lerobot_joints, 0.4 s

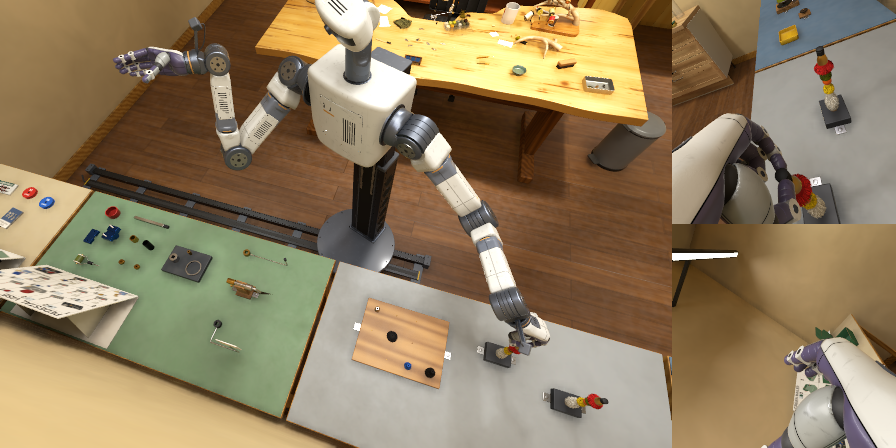R joints 49 15 26 143 -7 -96 81, 451 -447 623, 99 3 11, 2 -100 2, 96, tips 15 -12 123, 21 106 124, 4 106 125, -13 107 122, -28 104 102. L joints -10 48 43 89 5 -99 88, 292 773 175, 20 14 -97, 57 -82 0, 3, tips 18 -34 106, 18 -58 108, 7 -45 63, -10 -43 56, -22 -42 51. Torso joints 806. Base. Camera 736 475 1186, -38 -32 -87, -61 79 -2
{"right_j1.pos": 49.3, "right_j2.pos": 14.6, "right_j3.pos": 26.2, "right_j4.pos": 142.7, "right_j5.pos": -6.6, "right_j6.pos": -95.8, "right_j7.pos": 80.5, "right_grip.pos": 100, "right_thumb_x.pos": 14.9, "right_thumb_y.pos": -12.0, "right_thumb_z.pos": 123.1, "right_index_x.pos": 21.1, "right_index_y.pos": 105.7, "right_index_z.pos": 124.2, "right_middle_x.pos": 3.9, "right_middle_y.pos": 106.3, "right_middle_z.pos": 125.3, "right_ring_x.pos": -12.6, "right_ring_y.pos": 106.7, "right_ring_z.pos": 121.6, "right_little_x.pos": -28.1, "right_little_y.pos": 104.4, "right_little_z.pos": 102.2, "left_j1.pos": -9.6, "left_j2.pos": 47.6, "left_j3.pos": 43.4, "left_j4.pos": 89.1, "left_j5.pos": 5.4, "left_j6.pos": -98.5, "left_j7.pos": 88.3, "left_grip.pos": 3, "left_thumb_x.pos": 17.9, "left_thumb_y.pos": -33.7, "left_thumb_z.pos": 106.0, "left_index_x.pos": 18.3, "left_index_y.pos": -57.8, "left_index_z.pos": 107.9, "left_middle_x.pos": 6.5, "left_middle_y.pos": -44.6, "left_middle_z.pos": 63.0, "left_ring_x.pos": -10.4, "left_ring_y.pos": -42.6, "left_ring_z.pos": 55.8, "left_little_x.pos": -22.0, "left_little_y.pos": -41.8, "left_little_z.pos": 50.6, "t1.pos": 805.9, "forward.pos": 0.0, "left.pos": 0.0, "turn_left.pos": 0.0}

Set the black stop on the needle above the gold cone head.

{"right_j1.pos": 49.3, "right_j2.pos": 14.6, "right_j3.pos": 26.2, "right_j4.pos": 142.6, "right_j5.pos": -6.6, "right_j6.pos": -95.8, "right_j7.pos": 80.5, "right_grip.pos": 100, "right_thumb_x.pos": 14.9, "right_thumb_y.pos": -12.0, "right_thumb_z.pos": 123.1, "right_index_x.pos": 21.1, "right_index_y.pos": 105.6, "right_index_z.pos": 124.2, "right_middle_x.pos": 3.9, "right_middle_y.pos": 106.3, "right_middle_z.pos": 125.3, "right_ring_x.pos": -12.6, "right_ring_y.pos": 106.7, "right_ring_z.pos": 121.6, "right_little_x.pos": -28.1, "right_little_y.pos": 104.3, "right_little_z.pos": 102.2, "left_j1.pos": -9.5, "left_j2.pos": 47.2, "left_j3.pos": 43.1, "left_j4.pos": 88.7, "left_j5.pos": 5.1, "left_j6.pos": -97.8, "left_j7.pos": 88.5, "left_grip.pos": 0, "left_thumb_x.pos": 18.6, "left_thumb_y.pos": -36.7, "left_thumb_z.pos": 104.8, "left_index_x.pos": 19.1, "left_index_y.pos": -52.9, "left_index_z.pos": 105.2, "left_middle_x.pos": 6.5, "left_middle_y.pos": -44.6, "left_middle_z.pos": 62.9, "left_ring_x.pos": -10.6, "left_ring_y.pos": -42.8, "left_ring_z.pos": 55.6, "left_little_x.pos": -21.2, "left_little_y.pos": -41.0, "left_little_z.pos": 51.2, "t1.pos": 805.9, "forward.pos": 0.0, "left.pos": -0.1, "turn_left.pos": 0.0}
